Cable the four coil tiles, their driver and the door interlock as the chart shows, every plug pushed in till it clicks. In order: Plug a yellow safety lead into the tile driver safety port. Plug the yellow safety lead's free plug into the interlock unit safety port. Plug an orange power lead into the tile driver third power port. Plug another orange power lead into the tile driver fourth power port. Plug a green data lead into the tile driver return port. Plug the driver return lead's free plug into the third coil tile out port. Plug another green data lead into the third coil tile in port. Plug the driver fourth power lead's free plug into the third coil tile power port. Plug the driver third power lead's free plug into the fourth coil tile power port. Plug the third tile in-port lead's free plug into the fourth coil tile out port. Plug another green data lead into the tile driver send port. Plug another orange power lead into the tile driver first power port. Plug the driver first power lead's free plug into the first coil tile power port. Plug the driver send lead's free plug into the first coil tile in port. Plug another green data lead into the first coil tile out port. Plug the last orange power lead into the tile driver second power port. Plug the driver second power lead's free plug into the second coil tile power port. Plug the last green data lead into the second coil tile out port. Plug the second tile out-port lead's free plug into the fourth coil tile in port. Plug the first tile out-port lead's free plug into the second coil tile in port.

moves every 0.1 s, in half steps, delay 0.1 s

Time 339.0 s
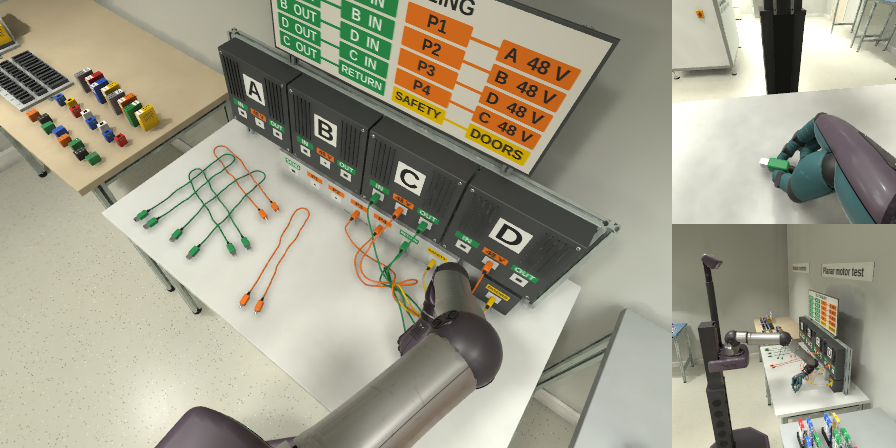C555 R556731308525582448410500456001t513536624i516558625m506545562r490543556l478542551e544627292

R527402530509482488500t505524490
R538402542513476483500i505476489
R550408553514468479500
R556416559517464476500
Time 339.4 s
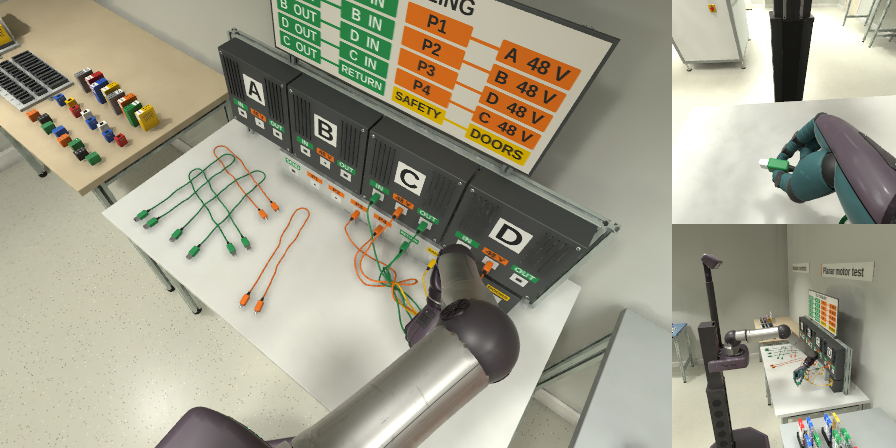C555 R561717313536582456415509448001t513536624i516558625m507545562r490543556l478542551e543613292

R558426559519462474500
R557434557521460475500
R553440550523460475500
R549446542523460477500
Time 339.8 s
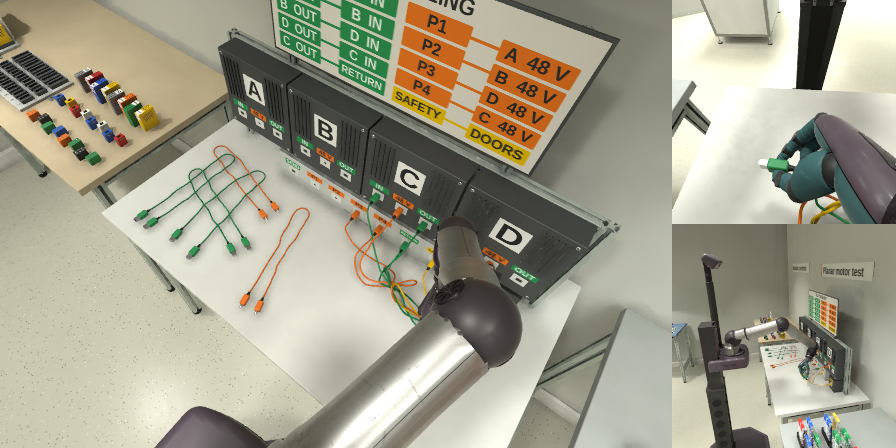C555 R570705323554580474430525433001t513535624i516558625m507545562r490543556l478542551e539603292

R544454535525462478500
R540460529526462480500e485434477
R537464525528462481500e487434472
R534468520529462483500
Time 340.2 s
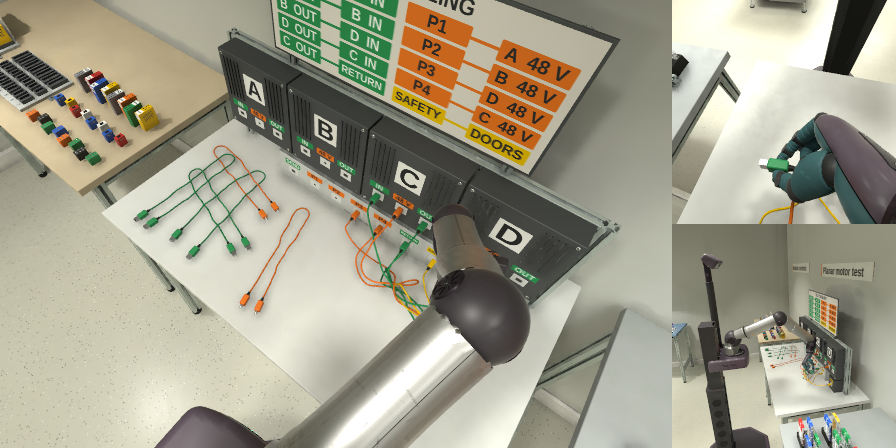C555 R578698330566575497449542425001t513536624i516558625m507545562r490543556l478542551e537593289

R533472517531460486500
R531474515530460488500
R532474513530460489500
R530476512532462490500
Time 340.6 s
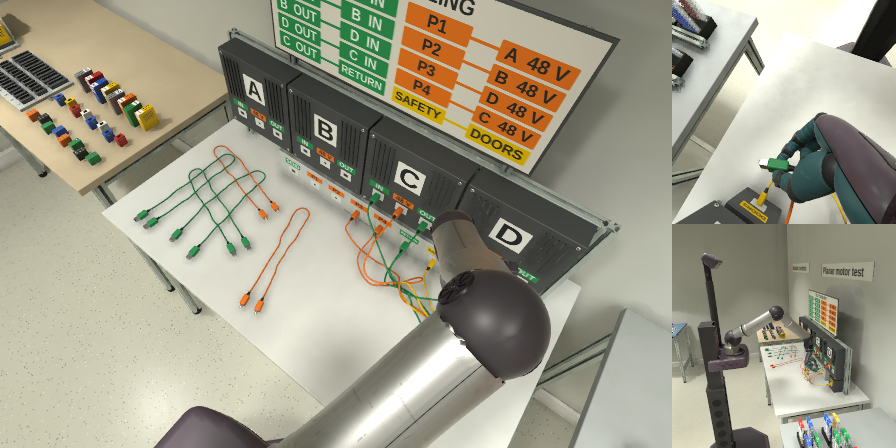C555 R583693335569568524469558425001t513536624i516558625m507545562r490543556l478542551e536584282

R528480510533462492500
R528482510533462494500
R527484507532460496500
R527484507534460499500
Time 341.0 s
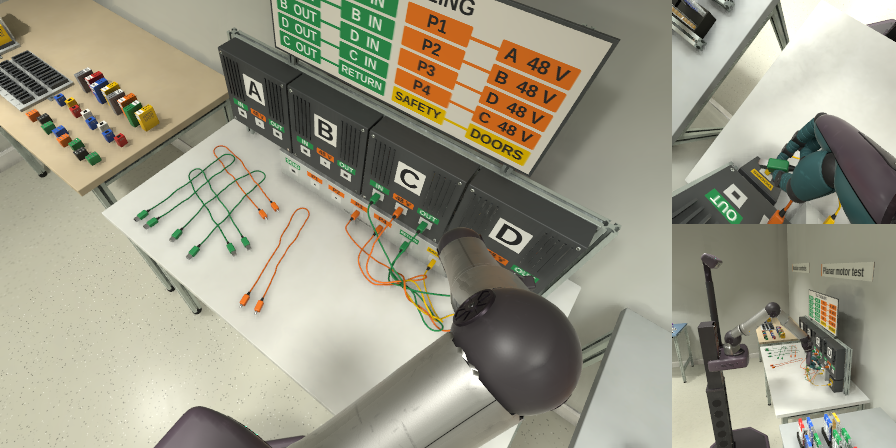C555 R588690338565559549487572432001t513536624i516558625m507545562r490543556l478542551e537578274

R526486505533460501500
R526488505532462503500
R524490504532462505500
R524492502532460505500
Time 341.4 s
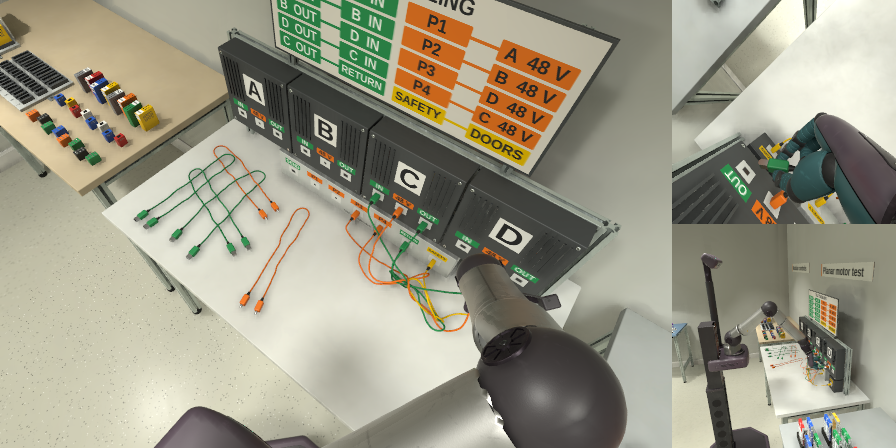C555 R592688340551548571500583444001t513536623i516558625m507545562r490543556l478542551e541577263

R523494500533460507500
R522496496533460509500
R519500493532462511500
R516504488532462513500
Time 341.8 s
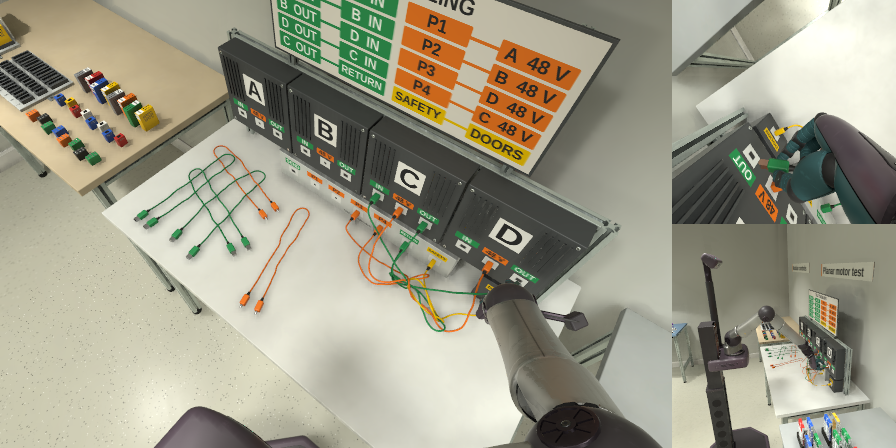C555 R594687341532537587506591459001t513536623i516558625m507545562r490543556l478542551e551586245

R511510482532462513500
R506514477531462515500
R504520470531460517500
R500526469530460519500
